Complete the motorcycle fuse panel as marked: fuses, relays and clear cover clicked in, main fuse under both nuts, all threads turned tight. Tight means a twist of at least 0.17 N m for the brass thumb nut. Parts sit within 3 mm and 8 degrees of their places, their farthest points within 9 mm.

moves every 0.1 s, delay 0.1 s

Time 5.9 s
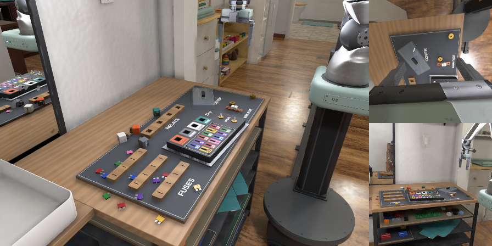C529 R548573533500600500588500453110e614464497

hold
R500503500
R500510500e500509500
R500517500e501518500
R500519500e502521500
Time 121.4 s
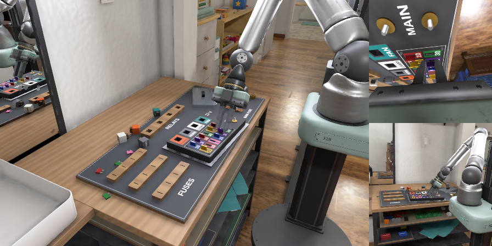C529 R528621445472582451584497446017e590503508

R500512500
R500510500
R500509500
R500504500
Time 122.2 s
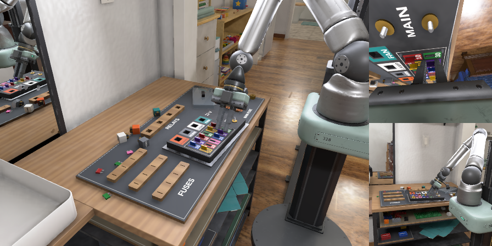C529 R528622445472583452584497446017e589502507

R500499500500500500510
R501499500500500500509
hold
hold
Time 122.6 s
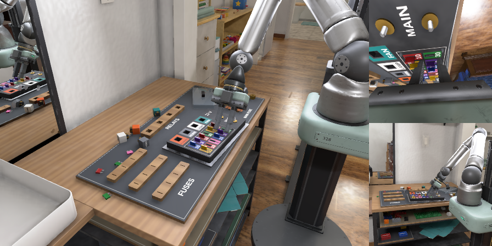C529 R528621444472583452584497446026e589502507

hold
hold
R499492500503498501500
R498485500507495502500
R494480498510492502500
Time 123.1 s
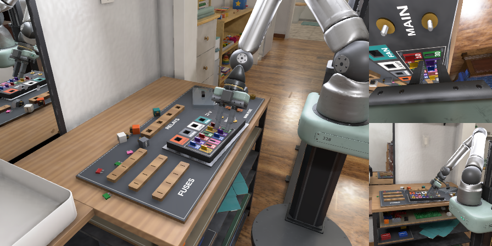C529 R528619445472584454585499448026e590497503

R487479497512490502500
R478484495513489502500e485475457
R469491493513489502500
R460496490512489502500
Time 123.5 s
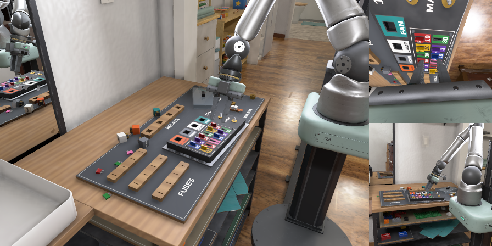C529 R520611443476591466592511463026e584487485

R456499489512489502500
R454500489513489501500
R453500489513489501500
R453500489513488500500
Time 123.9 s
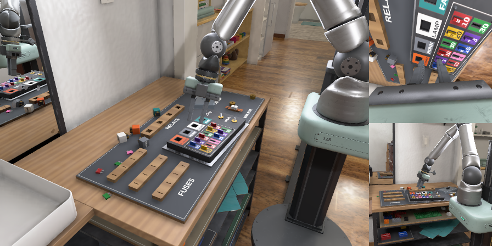C529 R500611438479596480597518482026e568488470

R453500490512488500500
R453500489512489500500
R454501490512489499500
R454503489512488498500
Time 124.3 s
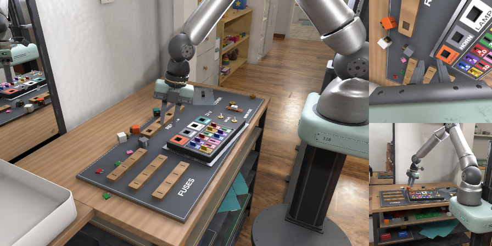C529 R479611434482598495598518503026e553497460

R455506490512488498500
R459512490512488498500
R465518492512488497500
R474522494512488496500
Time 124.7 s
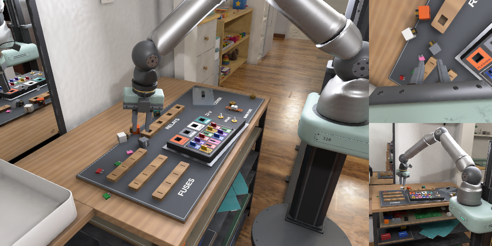C529 R458616429487598512596510527026e539512450

R484524496511489497500
R492519498508491498500
R498513500506494498500
R500506501503497499500
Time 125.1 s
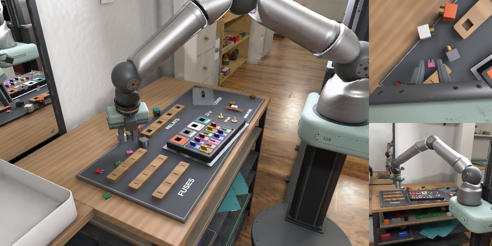C529 R454623428489597522592501540026e533521443

hold
hold
hold
R500505499
